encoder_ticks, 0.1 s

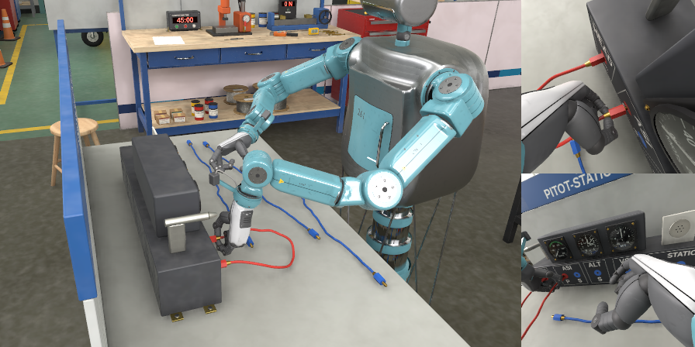R joints 59 41 -73 110 20 -38 115, 536 -32 116, 15 80 -57, 98 -18 0, 25, tips 16 19 106, 17 75 108, 7 44 74. L joints 55 14 -28 67 31 -89 127, 644 169 49, 38 -65 -66, 4 -70 71, 0, tips 17 -39 104, 19 -53 108, 6 -45 63. Torso joints 328. Base. Camera 905 1116 710, -33 -83 -44, -93 36 2
2721,2515,1215,3296,2277,1610,3354,25,16,19,106,17,75,108,7,44,74,2674,2204,1724,2811,2399,1031,3493,0,17,-39,104,19,-53,108,6,-45,63,328,0,0,2048

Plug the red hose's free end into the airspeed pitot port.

2724,2512,1213,3287,2282,1615,3351,25,17,19,106,17,75,108,7,44,74,2709,2191,1725,2747,2400,1055,3470,0,19,-49,99,22,-40,99,6,-45,62,328,0,0,2048
